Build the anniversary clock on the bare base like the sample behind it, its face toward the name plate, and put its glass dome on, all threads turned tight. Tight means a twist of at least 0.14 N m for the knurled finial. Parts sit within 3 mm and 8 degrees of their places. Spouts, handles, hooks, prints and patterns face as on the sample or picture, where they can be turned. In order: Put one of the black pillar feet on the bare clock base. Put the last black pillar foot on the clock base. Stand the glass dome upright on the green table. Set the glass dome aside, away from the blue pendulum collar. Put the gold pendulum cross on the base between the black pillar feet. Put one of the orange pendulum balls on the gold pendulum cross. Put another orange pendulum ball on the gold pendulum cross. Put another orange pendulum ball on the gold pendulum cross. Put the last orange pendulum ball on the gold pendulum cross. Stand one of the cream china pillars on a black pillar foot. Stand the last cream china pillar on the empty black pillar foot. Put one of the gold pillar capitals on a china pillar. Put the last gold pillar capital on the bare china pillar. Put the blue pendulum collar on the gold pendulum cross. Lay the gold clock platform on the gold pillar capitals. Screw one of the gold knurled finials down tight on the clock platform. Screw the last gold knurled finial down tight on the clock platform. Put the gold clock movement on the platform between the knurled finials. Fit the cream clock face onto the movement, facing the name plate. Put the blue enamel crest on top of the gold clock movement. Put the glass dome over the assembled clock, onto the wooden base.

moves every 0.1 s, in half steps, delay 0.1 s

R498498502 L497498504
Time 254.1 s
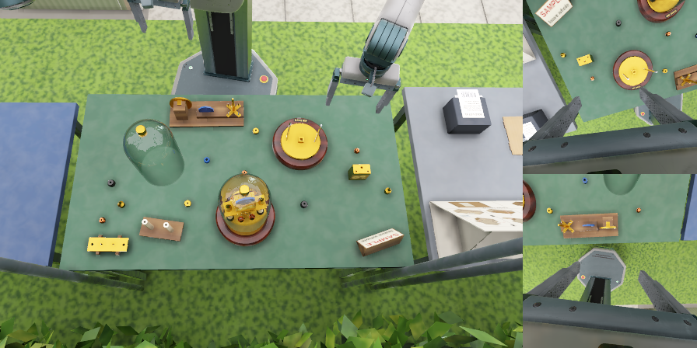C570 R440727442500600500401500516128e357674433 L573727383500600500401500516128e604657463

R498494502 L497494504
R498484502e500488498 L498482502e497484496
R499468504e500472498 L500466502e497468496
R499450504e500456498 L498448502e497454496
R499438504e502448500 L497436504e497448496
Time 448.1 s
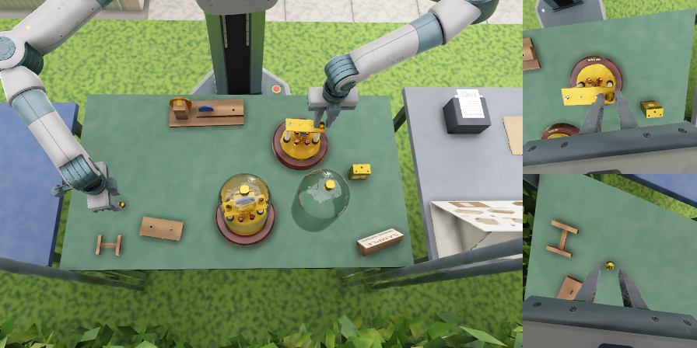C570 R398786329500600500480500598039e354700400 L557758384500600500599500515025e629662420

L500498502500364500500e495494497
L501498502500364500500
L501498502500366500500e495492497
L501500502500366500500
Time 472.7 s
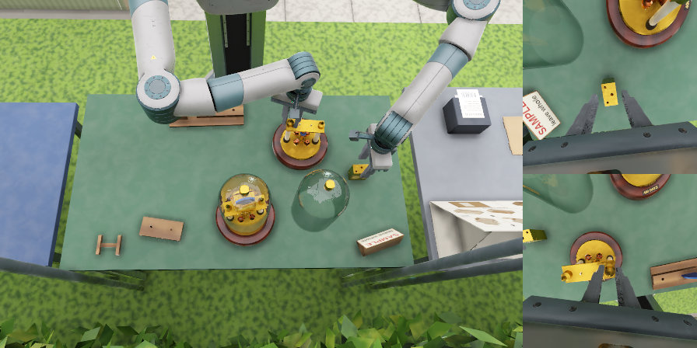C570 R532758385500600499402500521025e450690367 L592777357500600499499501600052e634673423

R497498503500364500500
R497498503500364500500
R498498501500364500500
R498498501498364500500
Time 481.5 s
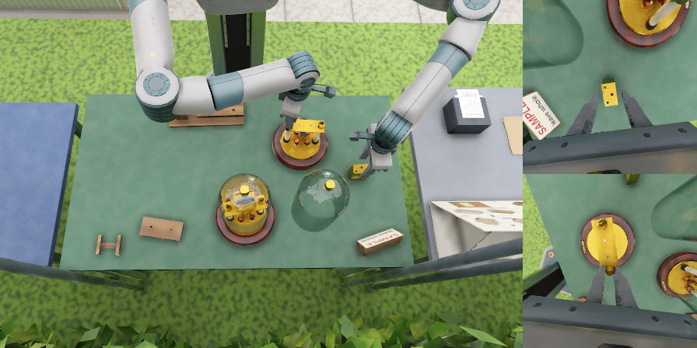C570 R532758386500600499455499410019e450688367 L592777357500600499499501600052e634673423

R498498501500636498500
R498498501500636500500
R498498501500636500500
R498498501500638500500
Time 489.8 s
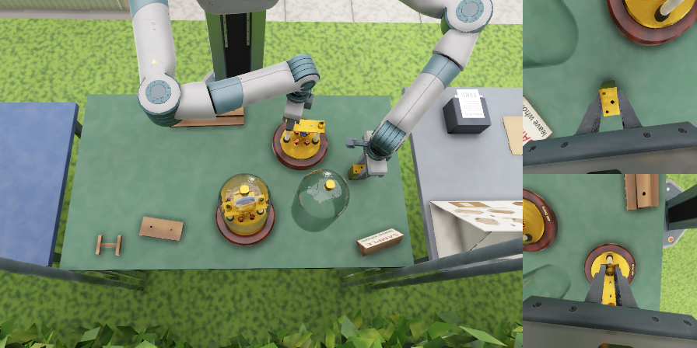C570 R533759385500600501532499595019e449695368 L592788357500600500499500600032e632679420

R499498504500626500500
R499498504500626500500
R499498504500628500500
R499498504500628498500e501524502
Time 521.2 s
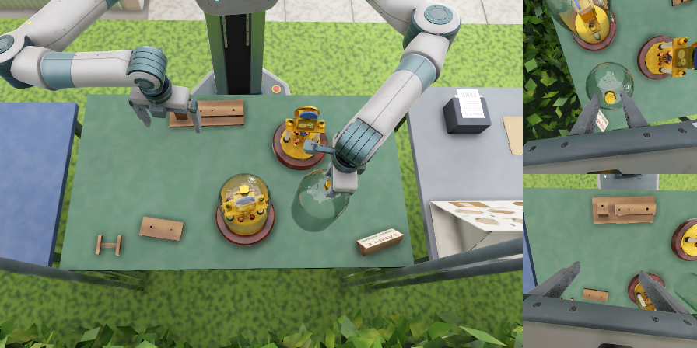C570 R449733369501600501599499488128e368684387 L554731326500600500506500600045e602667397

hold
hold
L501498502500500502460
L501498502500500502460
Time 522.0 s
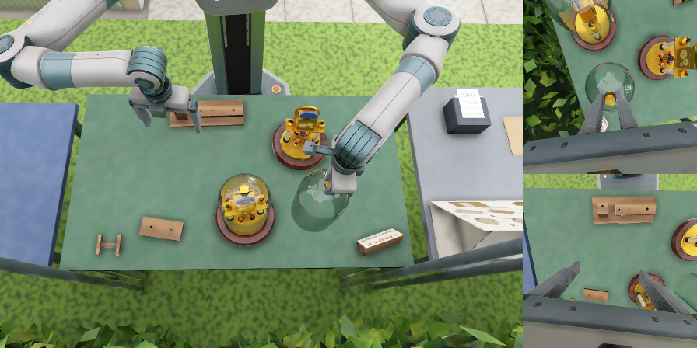C570 R449733369501600501599499488128e368684387 L553732326500600500506500600025e602667397

L501464502
L499430504
L499404504
L499384504e480442505
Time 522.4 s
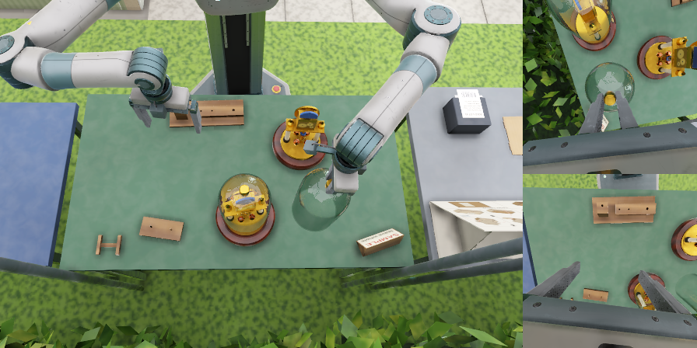C570 R449733369501600501599499488128e368684387 L554725326500600501506499600025e601663397

L501380504e474438504
L501378502e472440505
L499380504e468446504
L498380510e469446507
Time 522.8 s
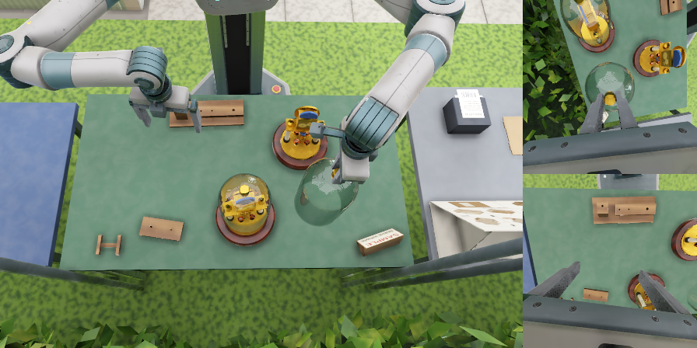C570 R449733369501600501599499488128e368684387 L554705326500600501506499600025e596652398

L497382518e472442511
L496386532498500500500e480432520
L494392546e490428530
L492400564e502424542
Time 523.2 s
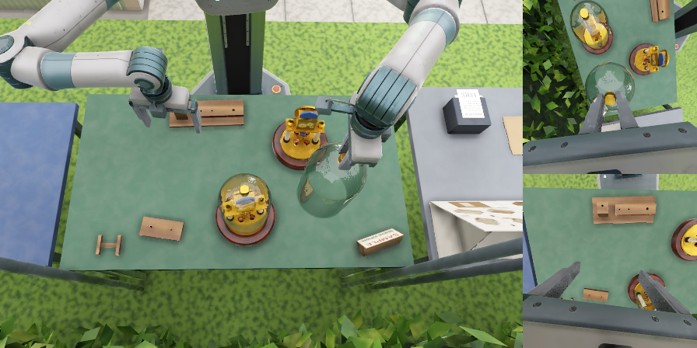C570 R449733369501600501599499488128e368684387 L553687328500600500506500600025e594644400

L490412578e512428549
L487426592e525436554
L487440600e532438562
L485454608e536448561
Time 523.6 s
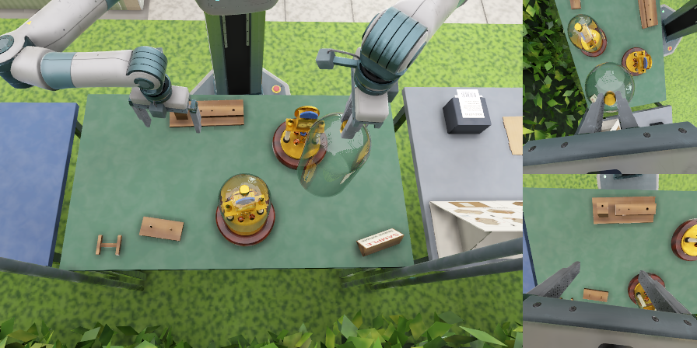C570 R449733369501600501599499488128e368684387 L551672341500600500506500600025e596630409

L486464612e538460559
L483470613e540472554
L483474613e538478551
L483478615e535480548
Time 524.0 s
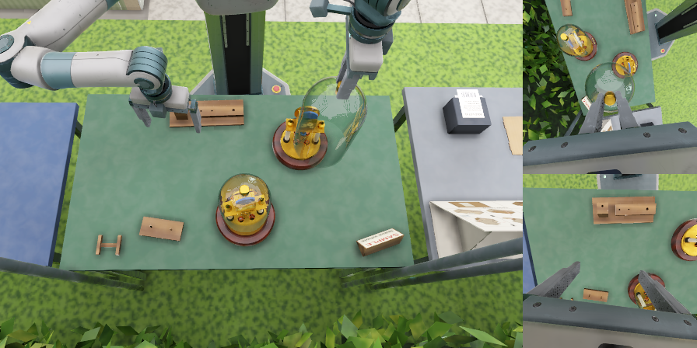C570 R449733369501600501599499488128e368684387 L548665360500600499506501600025e604622420

L483486613e534484546
L487498600e531492539
L488512579e526498527
L493518550
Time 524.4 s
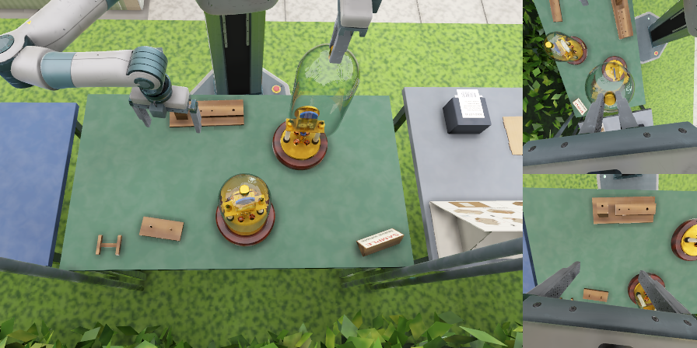C570 R449733369501600501599499488128e368684387 L545663379500600499506501600025e610618429

L495518526
hold
hold
hold
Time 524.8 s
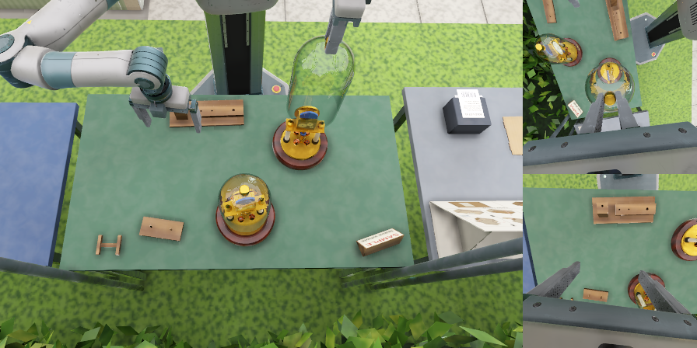C570 R449733369501600501599499488128e368684387 L545666385500600500506500600025e613619431

hold
hold
hold
L500508502
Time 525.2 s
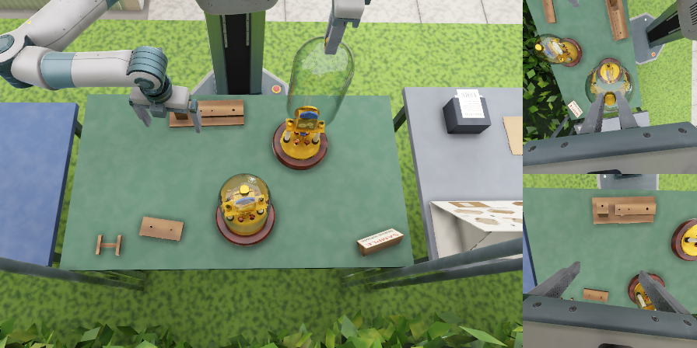C570 R449733369501600501599499488128e368684387 L544666385500600500506500600025e613619431

L498522501
L499540504
L499554504
L501572502e516530487
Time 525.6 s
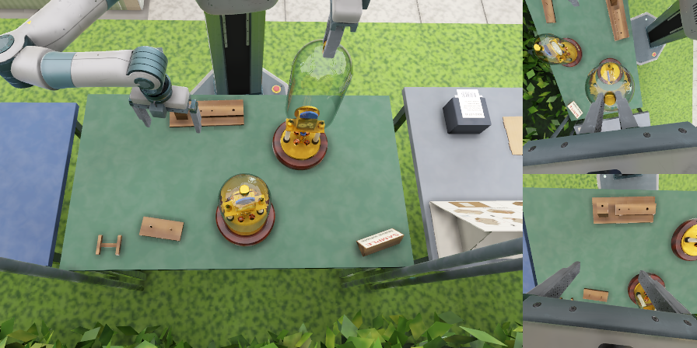C570 R449733369501600501599499488128e368684387 L544670385500600500506500600025e614620431

L501586502e517534484
L501596502e517540482
L499600504e516544477
L501602504e515546475
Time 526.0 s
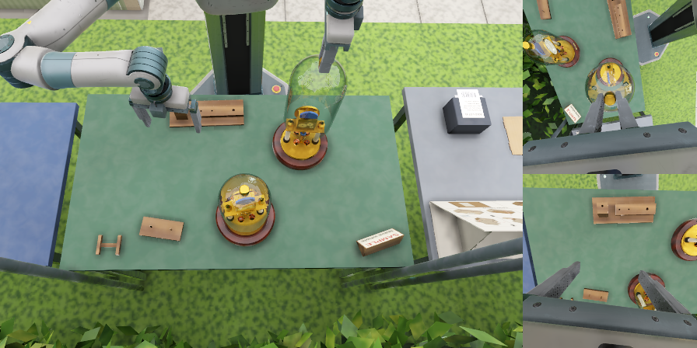C570 R449733369501600501599499488128e368684387 L544685385500600499506501600025e617626428

L501600504e513546474
L501600504e511546474
L499598504e507546473
L499588504e505542474
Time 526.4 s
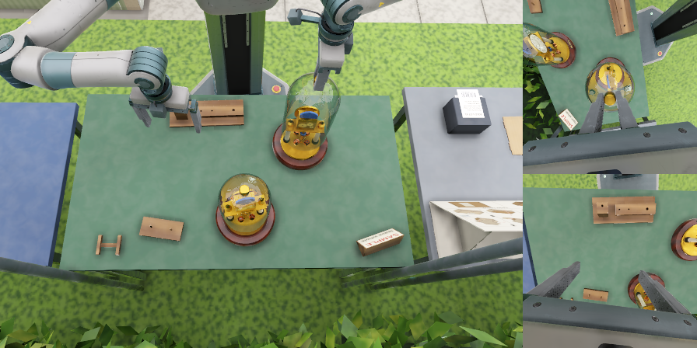C570 R449733369501600501599499488128e368684387 L544704385500600499506501600025e620634425

L499574504e504538478
L501552504e502528484
L501534504e501520488
L499514504e500512492
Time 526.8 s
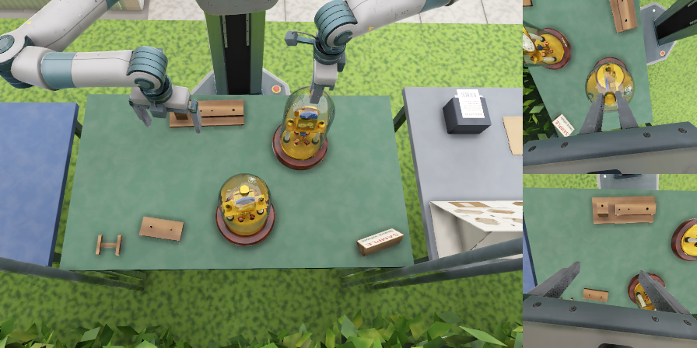C570 R449733369501600501599499488128e368684387 L544719385500600500506500600025e621641421

Le499506496
L500498502
hold
hold
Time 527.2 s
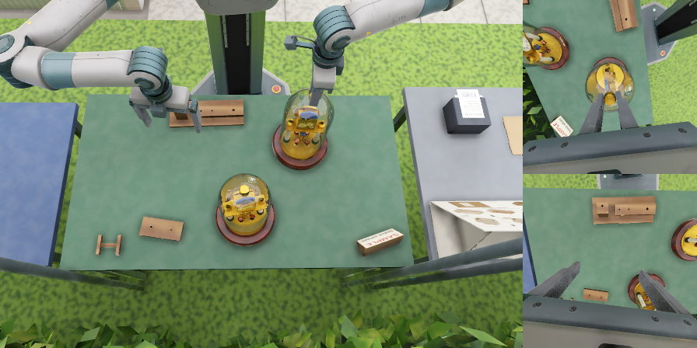C570 R449733369501600501599499488128e368684387 L544721385500600500506500600025e621642420

L501502502
L500508502
L500512502
L499514504
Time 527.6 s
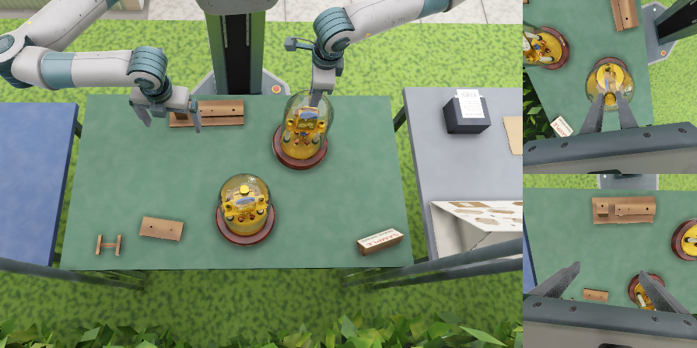C570 R449733369501600501599499488128e368684387 L544722385500600500506500600025e621643420

L501514504
L501512504
L501506502
hold
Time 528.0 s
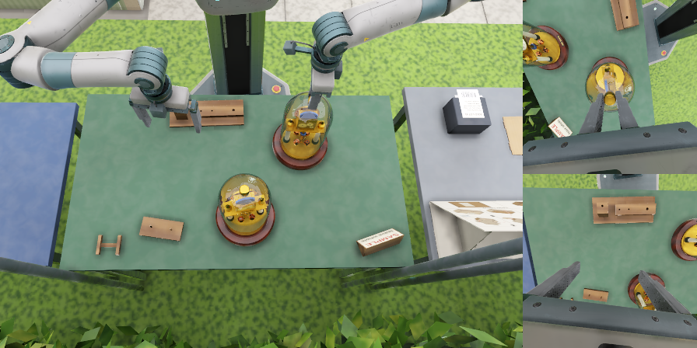C570 R449733369501600501599499488128e368684387 L544725385500600500506500600025e621644419

hold
L500500502500500500530
hold
hold
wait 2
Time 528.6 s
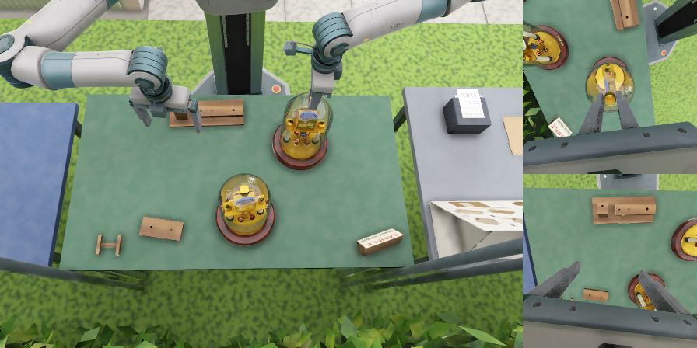C570 R449733369501600501599499488128e368684387 L544725385500600500506500600042e621645419

hold
L500496502
L500484502
L500466502
L501436504e496468515
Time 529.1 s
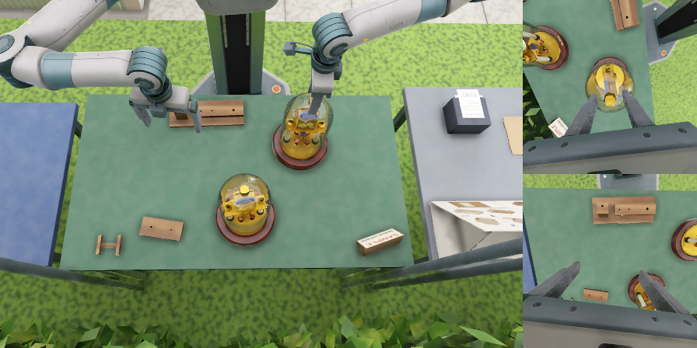C570 R449733369501600501599499488128e368684387 L544725385500600500506500600055e621644419

L502412509e496456524
L501400521e498450531
L501402535500500500540e502454533
L503416546500500500540
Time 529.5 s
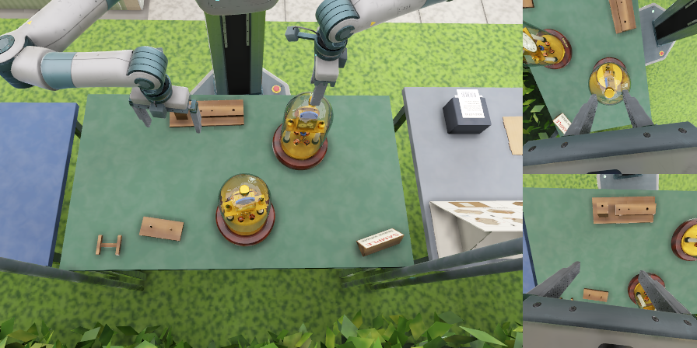C570 R449733369501600501599499488128e368684387 L544712386500600500506500600055e620638423

L504434549500500500540
L504458540500500500540
L502476525500500500533
L500488515
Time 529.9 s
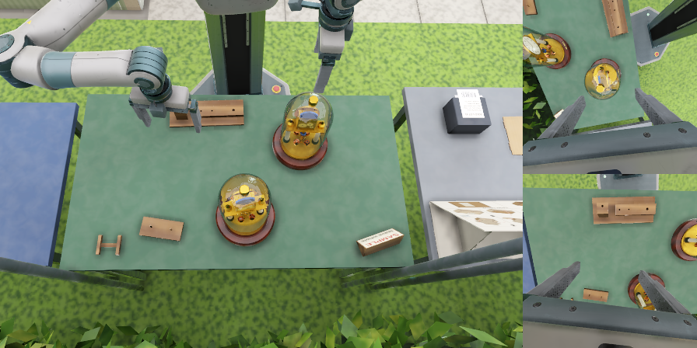C570 R449733369501600501599499488128e368684387 L545699393500600499506501600123e622632429

hold
hold
hold
hold
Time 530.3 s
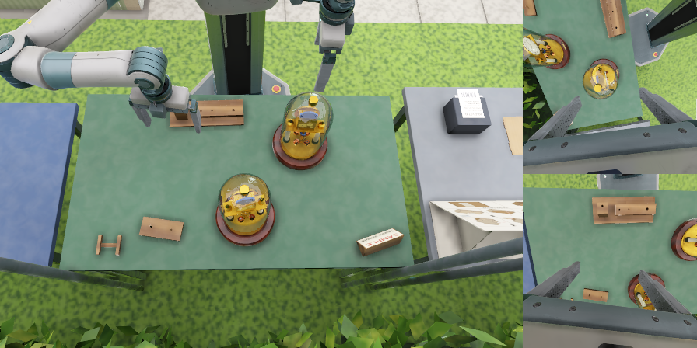C570 R449733369501600501599499488128e368684387 L545698395500600499506501600128e622631430

hold
hold
hold
hold
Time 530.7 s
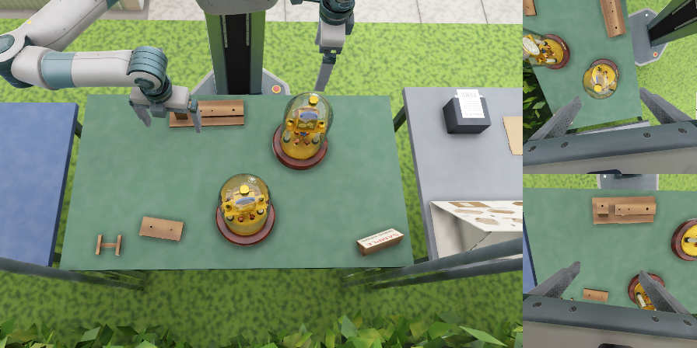C570 R449733369501600501599499488128e368684387 L545698395500600500506500600128e622631430

hold
hold
hold
hold
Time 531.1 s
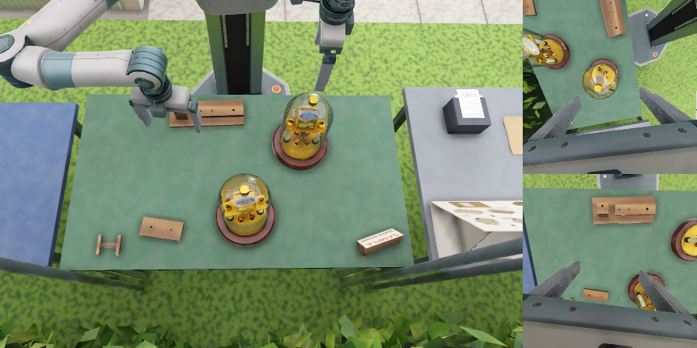C570 R449733369501600501599499488128e368684387 L545698395500600500506500600128e622631430

done
